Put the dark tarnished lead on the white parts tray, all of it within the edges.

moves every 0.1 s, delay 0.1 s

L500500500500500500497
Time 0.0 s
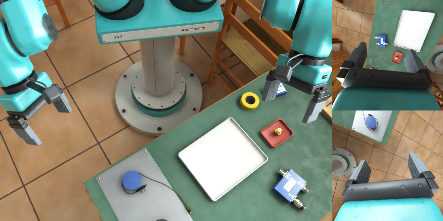C564 R441654316529585456458470414094 L570649322486580442444541571094

L497502498500500501500
L492506494499500504496
L487510490498499507500
L484512487497497510495
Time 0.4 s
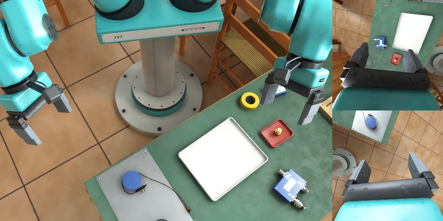C564 R441654316529585456458470414094 L566651319482579441441539570087

L483512486497496512500
L483512486496495513496
L483512487495494513500
L484512487495493512495
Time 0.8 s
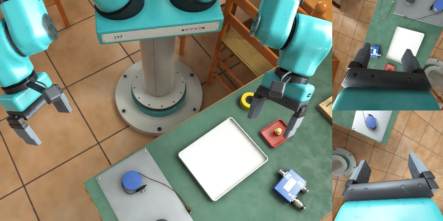C564 R441654316529585456458470414094 L559657314472571435429531563078

L483513486495492511500
L483513486496492511496
L486511488496493509500
L490508492497494506500
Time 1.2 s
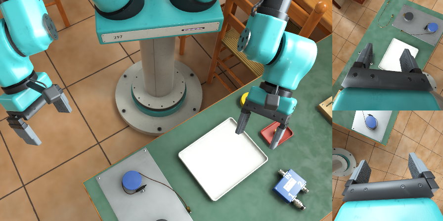C564 R441654316529585456458470414094 L552662308470562427418522553069

L490507494498495504500
L491506494498495503500
L490507492498494504495
L487510489498492505500
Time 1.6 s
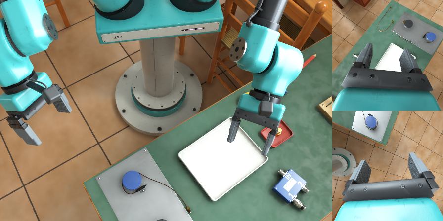C564 R441654316529585456458470414094 L549665305472558423413519546065

L484513487498490505496
L483513486498488505500
L483513486499487505496
L484515486499487505500
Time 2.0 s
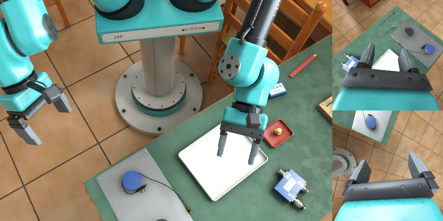C564 R441654316529585456458470414094 L542670300481554418406513531056

L484515487500487504496
L483515487500487503500
L484515487501486503496
L484516486502486502500
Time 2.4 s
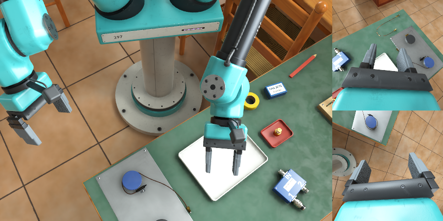C564 R441654316529585456458470414094 L534678293497554416401507508048

L484516487503486502496
L485517487503485503500
L486517487504485503500
L485519487505485503500
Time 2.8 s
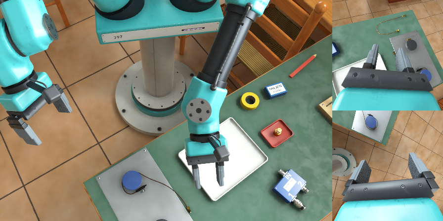C564 R441654316529585456458470414094 L528684288512557419401504488044

L487519489506485503496
L488521490507485504500
L489522490508486505500
L490523490508487505500
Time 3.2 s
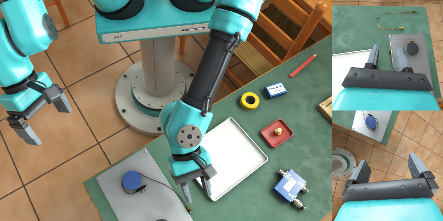C564 R441654316529585456458470414094 L521694283528567432407501463040

L491522491507489504500
L492520493505492503500
L495513495503495502497
L497506498502498502497
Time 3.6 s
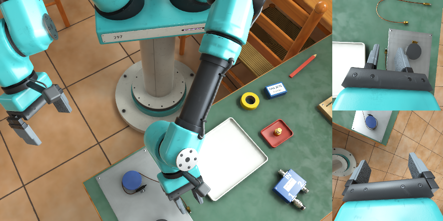C564 R441654316529585456458470414094 L518703280533574442413501451037

L499501500
hold
hold
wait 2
L502508497500499500492
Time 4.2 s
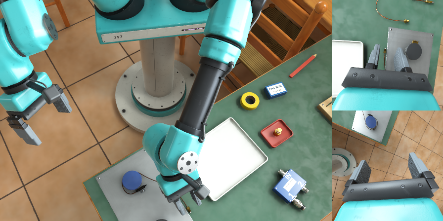C564 R441654316529585456458470414094 L518703280532575442413500451037

L504516494500499500485
L505521493
L504520495500499500494
L503517497
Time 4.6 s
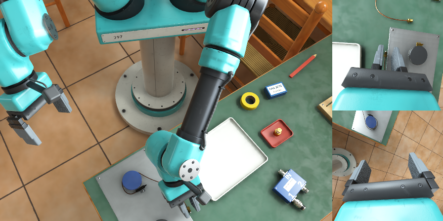C564 R441654316529585456458470414094 L519711277533575443413500450021

L501512499
L500506500
hold
L500501500
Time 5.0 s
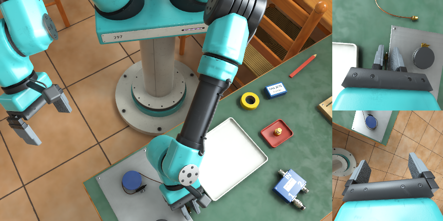C564 R441654316529585456458470414094 L520714277533575443414500450021

L500501500500500500479
hold
hold
hold
hold
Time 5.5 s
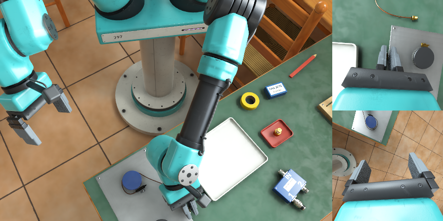C564 R441654316529585456458470414094 L520714277533575443414500450009

hold
L499494501
L498486501
L497479501
L497477502
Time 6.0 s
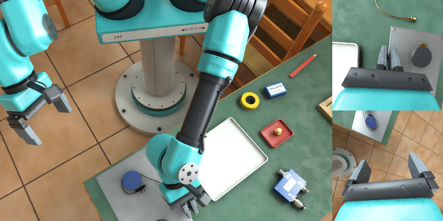C564 R441654316529585456458470414094 L519711277533575443413500450009

L496475502
L495475502
L495474502
L495475502502500501500
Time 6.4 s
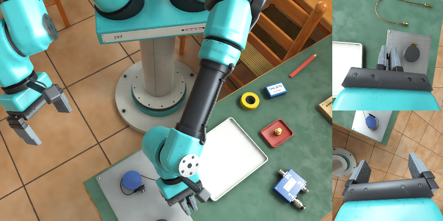C564 R441654316529585456458470414094 L517699278533575443414500450009

L496479501
L498486501502500501500
L499493501
hold
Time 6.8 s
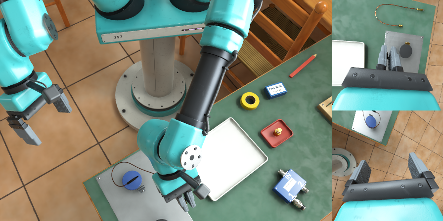C564 R441654316529585456458470414094 L516692279532577445414500450009

hold
hold
hold
hold
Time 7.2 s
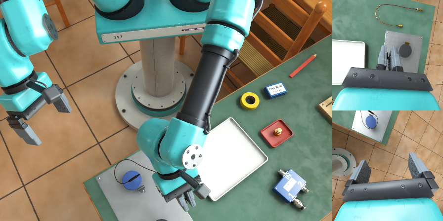C564 R441654316529585456458470414094 L516691279532577445414500450009

hold
hold
hold
hold
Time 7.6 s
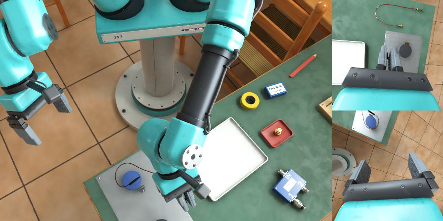C564 R441654316529585456458470414094 L516691279532577445414500450009

hold
hold
hold
hold
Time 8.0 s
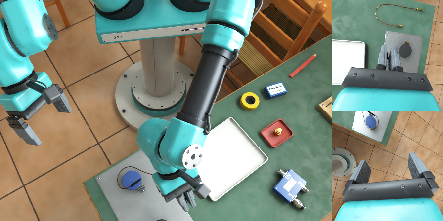C564 R441654316529585456458470414094 L516691279532577445414500450009

hold
hold
hold
hold
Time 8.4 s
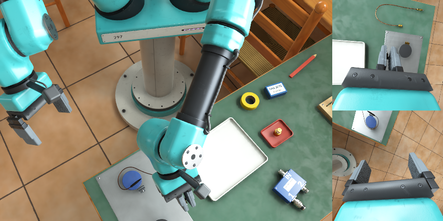C564 R441654316529585456458470414094 L516691279532577445414500450009

hold
hold
hold
hold
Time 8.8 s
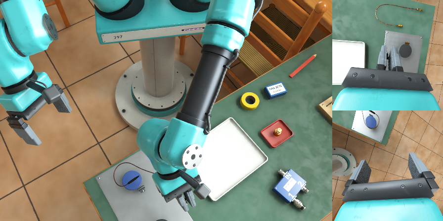C564 R441654316529585456458470414094 L516691279532577445414500450009

hold
hold
hold
hold
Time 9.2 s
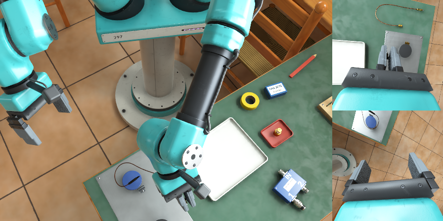C564 R441654316529585456458470414094 L516691279532577445414500450009

hold
hold
hold
hold
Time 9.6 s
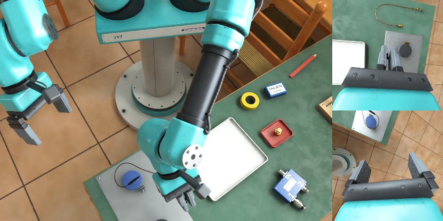C564 R441654316529585456458470414094 L516691279532577445414500450009

hold
hold
hold
hold
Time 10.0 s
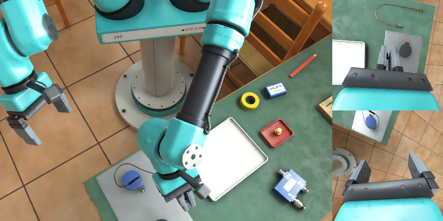C564 R441654316529585456458470414094 L516691279532577445414500450009

hold
hold
hold
hold
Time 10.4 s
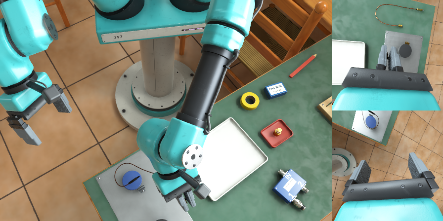C564 R441654316529585456458470414094 L516691279532577445414500450009

hold
hold
hold
hold
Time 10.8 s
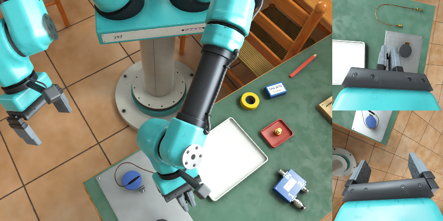C564 R441654316529585456458470414094 L516691279532577445414500450009

L501500501
L506500504500499500500
L514500508500497500500
L523500513501495501500
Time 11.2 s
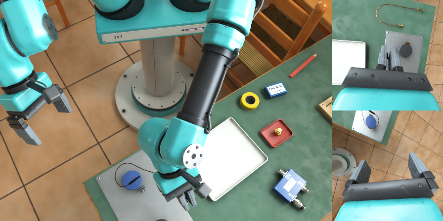C564 R441654316529585456458470414094 L517691280533577445414500449009

L531501519501493501500
L538500523501492501500
L542501526501491501500
L545501526501490501500
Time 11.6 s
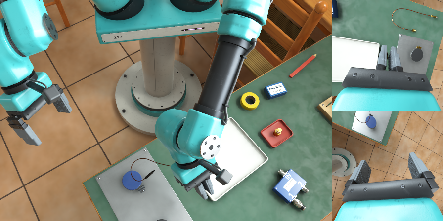C564 R441654316529585456458470414094 L530691287537578449419499441009

L544501527502490501500
L544501527502490500500
L544501527501490500500
L543502526501491501500
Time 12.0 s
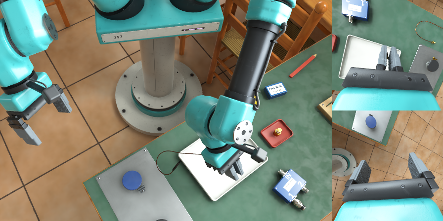C564 R441654316529585456458470414094 L552692300544579457430500429009

L543504526501491501500
L537511523501492500500
L530519518501493499500
L517527511500496499500
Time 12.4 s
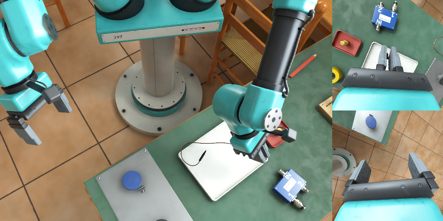C564 R441654316529585456458470414094 L568694310547580462438500421009

L506530504499498499500
L500527501499500499500
L500518500499500499500
L500508500500500499500
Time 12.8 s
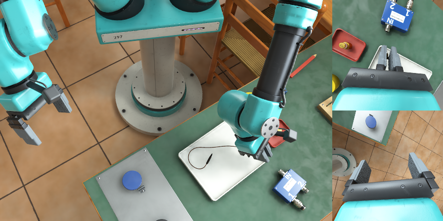C564 R441654316529585456458470414094 L572707313550578463441500419009

hold
L500500500
hold
L500501500
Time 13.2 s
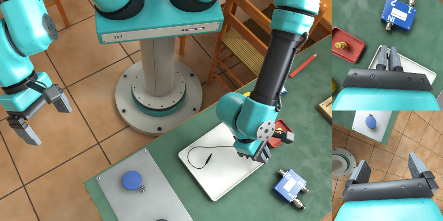C564 R441654316529585456458470414094 L572708313551578464441500419009

L500505500
L500509500
L500511500
L500510500500500500510
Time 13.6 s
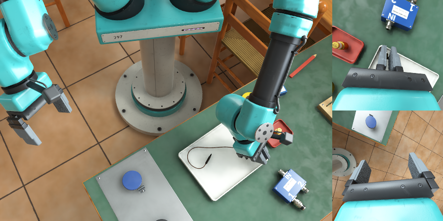C564 R441654316529585456458470414094 L572711313551578464441500419009

L500506500500500500505
hold
hold
hold
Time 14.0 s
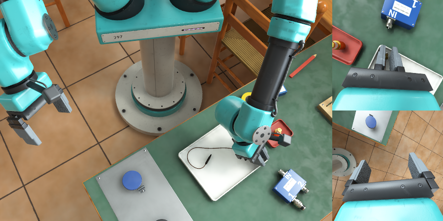C564 R441654316529585456458470414094 L572713313551578464441500419014

hold
L500492500
L500483500500500500505
L500473503
L499466507500500500520
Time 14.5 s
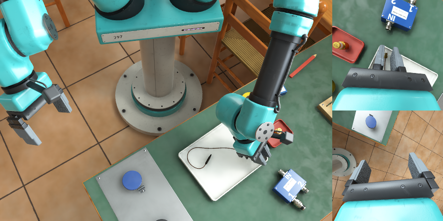C564 R441654316529585456458470414094 L572706313551578464441500419019

L497461516
L496462526500500500532
L496462531
L496463531500500500528
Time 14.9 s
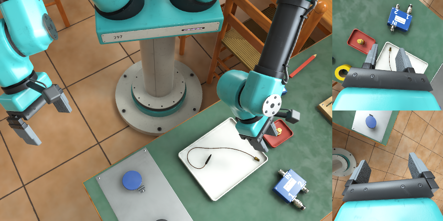C564 R441654316529585456458470414094 L571689323551578463441500419055

L496467528
L497473524500500500516
L498481517
L499487512
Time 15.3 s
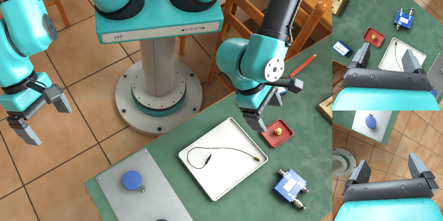C564 R441654316529585456458470414094 L570678333551578463441500419080

L499494505
hold
L500500500
hold
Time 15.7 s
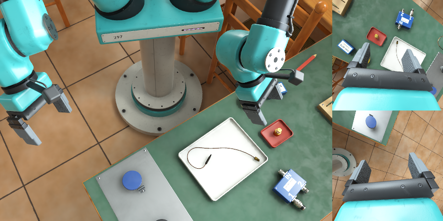C564 R441654316529585456458470414094 L569675335551578463441500419080

hold
hold
hold
hold
